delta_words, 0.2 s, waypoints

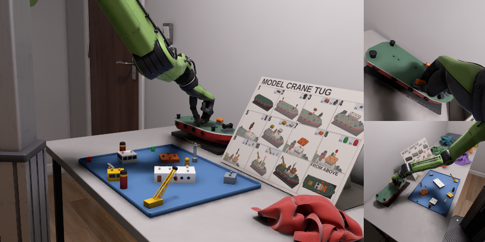R 72 303 1381, 1 100 0, 85 -1 53, 1, tips 14 40 123, 22 60 126, 6 53 123, -10 43 56. Base. Camera 397, 1 22 98, 100 -2 0

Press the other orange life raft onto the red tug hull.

R left 2 down 3 away 1 tipaway 0 close 1t507520492i498476489m500499500r500500500 B500500500
